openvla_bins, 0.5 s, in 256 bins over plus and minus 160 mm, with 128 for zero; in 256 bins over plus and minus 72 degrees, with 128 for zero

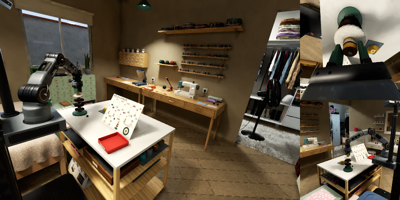R -742 -89 1386, -8 95 31, 19 -29 94, 42. Base. Camera 1428, 8 -95 -31

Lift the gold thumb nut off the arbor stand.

128 128 128 119 226 159 114 128 128 128
